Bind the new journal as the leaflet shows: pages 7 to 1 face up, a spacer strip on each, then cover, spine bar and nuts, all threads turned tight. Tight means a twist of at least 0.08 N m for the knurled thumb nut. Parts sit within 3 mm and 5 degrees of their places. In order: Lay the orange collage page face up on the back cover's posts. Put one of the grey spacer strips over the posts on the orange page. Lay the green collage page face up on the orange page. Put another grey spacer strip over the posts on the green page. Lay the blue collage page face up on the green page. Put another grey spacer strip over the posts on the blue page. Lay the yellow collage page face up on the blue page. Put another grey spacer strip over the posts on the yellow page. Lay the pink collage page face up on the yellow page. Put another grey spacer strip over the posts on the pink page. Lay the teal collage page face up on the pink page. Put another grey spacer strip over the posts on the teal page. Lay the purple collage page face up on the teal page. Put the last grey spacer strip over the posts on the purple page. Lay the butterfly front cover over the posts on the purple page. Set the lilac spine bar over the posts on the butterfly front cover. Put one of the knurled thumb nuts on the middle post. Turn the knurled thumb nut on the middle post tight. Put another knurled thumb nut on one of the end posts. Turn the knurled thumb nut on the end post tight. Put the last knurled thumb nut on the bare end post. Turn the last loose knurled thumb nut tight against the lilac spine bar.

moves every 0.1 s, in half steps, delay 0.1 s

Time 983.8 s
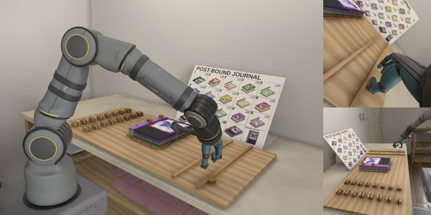C516 R540592421499600500564500577018t514518591i514561592m506537562e455511414

hold
hold
hold
hold
hold
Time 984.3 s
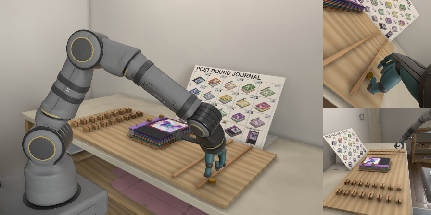C516 R541595418499600500564500577018t514518591i514561592m506537562e459513413

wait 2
R502518499499502498500
R503534498
R503540498
R502534499
R500522500
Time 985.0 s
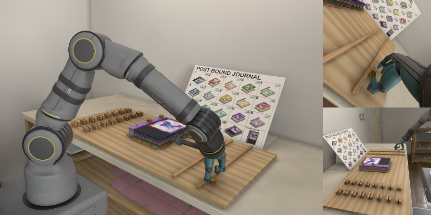C516 R541598417500600500565500576018t514518591i514561592m506537562e460514412

hold
hold
hold
hold
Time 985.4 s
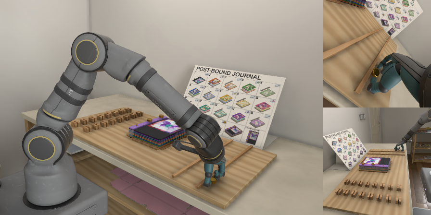C516 R541601417500600499565500576018t514518591i514561592m506537562e462514412

Rt500503500i500497500
Rt501505500i501495500
Ri501495500
Ri500495500
Ri500495500
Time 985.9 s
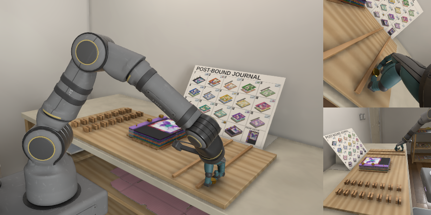C516 R541601417500600499565500576012t515522591i515557592m506537562e462514412

Rt500501500
Rt500502500i500499500
Rt500502499i501496498
Rt500510495i502489494m500500498
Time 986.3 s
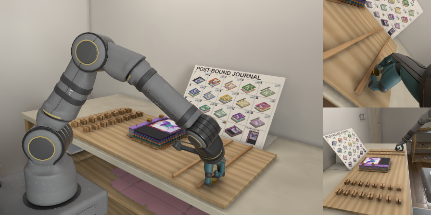C516 R541601417500600499565500576009t515523591i515554592m506537562e462514412

Rt502517491i504483489m500500497
Rt502517491
Rt502517492i504483490m500500497
Ri504483491
